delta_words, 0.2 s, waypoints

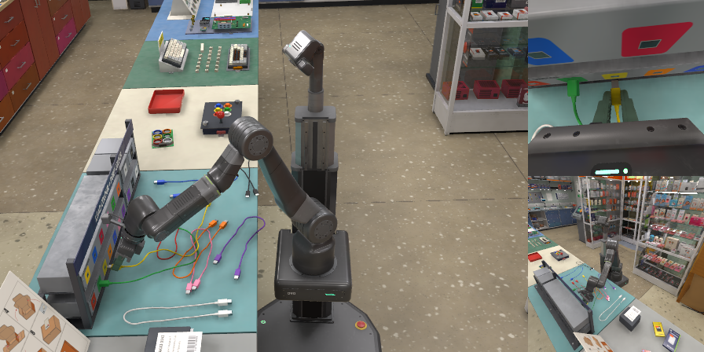R -480 1165 1328, -50 87 0, 0 0 100, 15. Base. Camera 1228, -2 54 84, 100 3 0

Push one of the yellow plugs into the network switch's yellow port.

R left 7 down 1 tipright 1 close 15 B500500500
